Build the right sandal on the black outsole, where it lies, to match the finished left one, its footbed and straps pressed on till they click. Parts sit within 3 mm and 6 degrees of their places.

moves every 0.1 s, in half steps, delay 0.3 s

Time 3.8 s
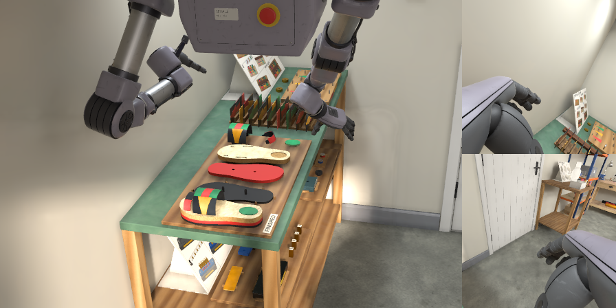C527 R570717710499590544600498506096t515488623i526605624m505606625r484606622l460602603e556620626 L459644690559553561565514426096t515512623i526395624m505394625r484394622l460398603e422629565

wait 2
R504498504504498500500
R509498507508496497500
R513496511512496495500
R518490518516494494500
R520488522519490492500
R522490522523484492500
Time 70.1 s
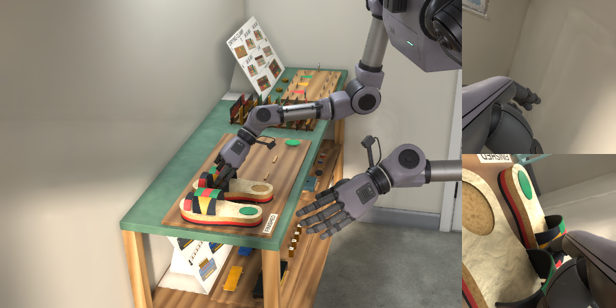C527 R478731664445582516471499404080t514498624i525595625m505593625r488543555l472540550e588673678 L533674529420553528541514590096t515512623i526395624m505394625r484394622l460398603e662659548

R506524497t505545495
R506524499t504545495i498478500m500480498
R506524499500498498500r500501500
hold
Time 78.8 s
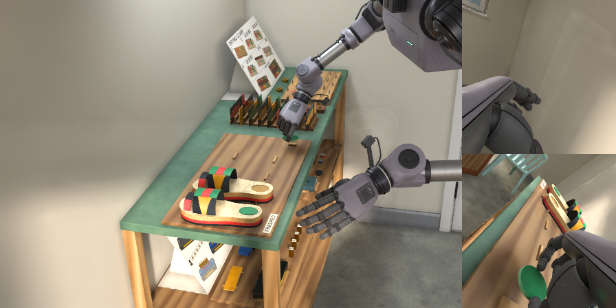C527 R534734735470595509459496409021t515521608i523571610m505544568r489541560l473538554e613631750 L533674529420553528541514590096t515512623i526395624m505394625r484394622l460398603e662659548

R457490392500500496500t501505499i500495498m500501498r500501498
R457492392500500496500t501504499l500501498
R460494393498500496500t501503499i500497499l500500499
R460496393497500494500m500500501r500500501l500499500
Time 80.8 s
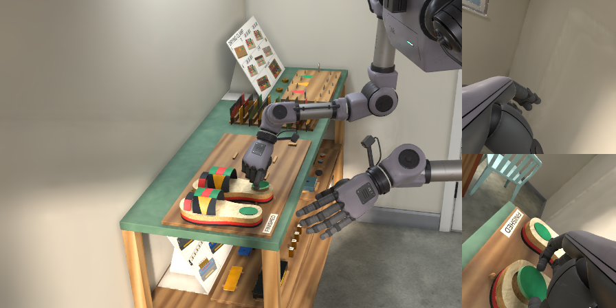C527 R505734655483599505459497409022t515521608i523571610m505545566r488542559l473539553e600674675 L533674529420553528541514590096t515512623i526395624m505394625r484394622l460398603e662659548

R496506500
R494504503
R496502502503500508500
R500502500506500518500
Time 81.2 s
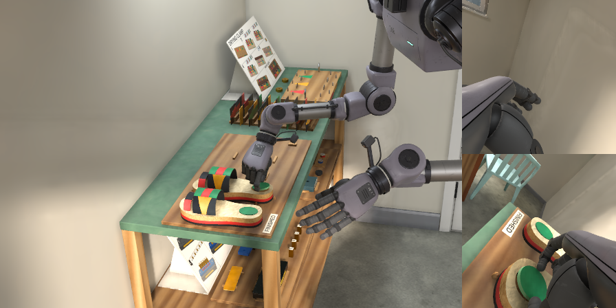C527 R506736656486599502459496409022t515521608i523571610m505545566r488542559l473539553e599674677 L533674529420553528541514590096t515512623i526395624m505394625r484394622l460398603e662659548

R504504498506500524500
R504504500506500522500
R504504500505500514500
R504502500503500506500
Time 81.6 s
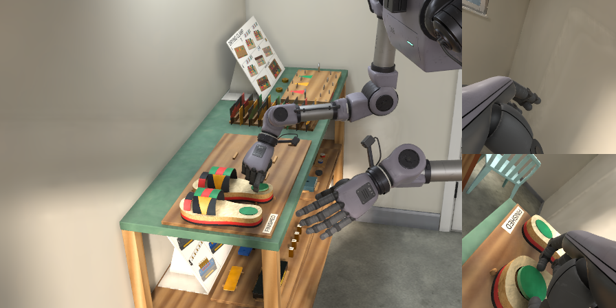C527 R505736656480598504459495409022t515521608i523571610m505545566r488542559l473539553e600674676 L533674529420553528541514590096t515512623i526395624m505394625r484394622l460398603e662659548

hold
hold
hold
R500500500t501501500i500498500
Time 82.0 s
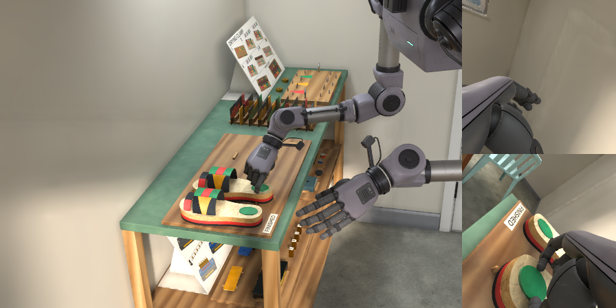C527 R505737656470595507460494409022t515521608i523571610m505545566r488542559l473539553e605674675 L533674529420553528541514590096t515512623i526395624m505394625r484394622l460398603e662659548

Rt501500500i500499500
R500498500t500499500i500501500
R502496500
R502486500t499498500i500502500
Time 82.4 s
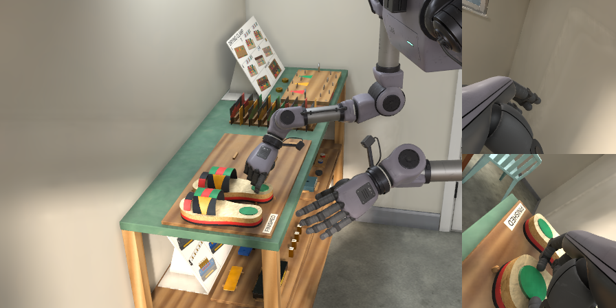C527 R505737656470595507460494409022t515521608i523571610m505545566r488542559l473539553e605674675 L533674529420553528541514590096t515512623i526395624m505394625r484394622l460398603e662659548

R500472500t500496500i501505500m500499504r500499503l500499503
R502450500t500493504i501508503m500499505r500499505l500499504
R506434497t500491509i501510508m500500505r500499505l500499504
R508426497t500489512i501510511m500500504r500499504l500499503
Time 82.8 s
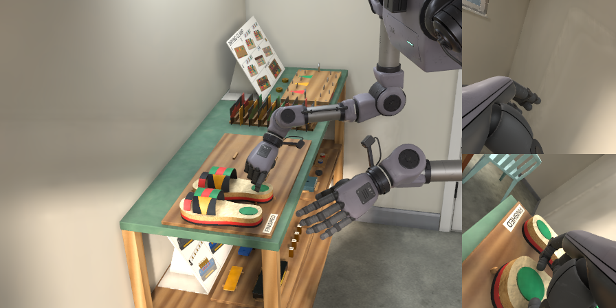C527 R505735656470595507460494409024t515519608i523572610m505545566r488542559l473539553e605674675 L533674529420553528541514590096t515512623i526395624m505394625r484394622l460398603e662659548

R508430497t500491511i500506511m500500503
R504454500t500489507i500506507
R502482500t500489503i501511503l500500501
Rt500490501i501513501
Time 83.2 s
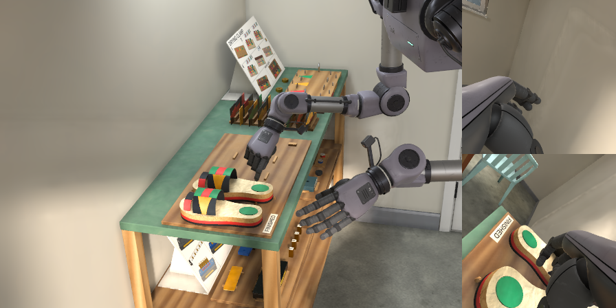C527 R506721656470595507460494409042t515507619i524586620m505544573r489540565l473538558e608674674 L533674529420553528541514590096t515512623i526395624m505394625r484394622l460398603e662659548

Rt500491500i501512500
Rt501492499i501507499
hold
Rt500498499
